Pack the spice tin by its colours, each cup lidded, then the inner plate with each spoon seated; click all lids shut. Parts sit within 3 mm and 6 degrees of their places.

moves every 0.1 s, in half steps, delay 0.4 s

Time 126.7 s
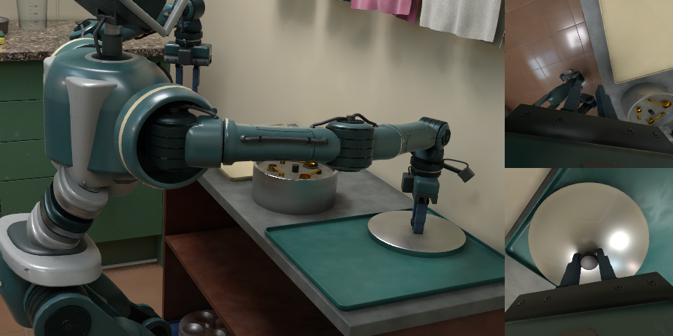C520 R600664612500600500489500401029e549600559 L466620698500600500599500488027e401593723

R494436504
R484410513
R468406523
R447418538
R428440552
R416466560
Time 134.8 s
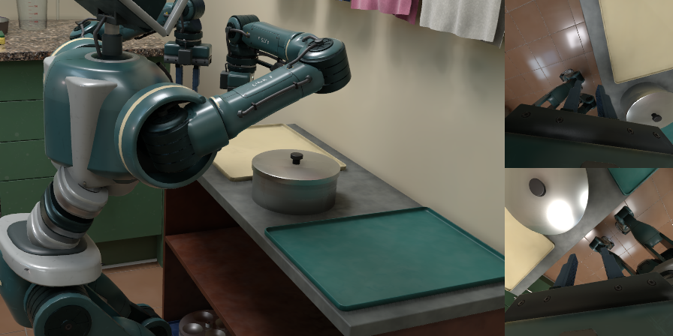C520 R500621643500600500489500401043e537569579 L466620698500600500599500488027e401593723

done
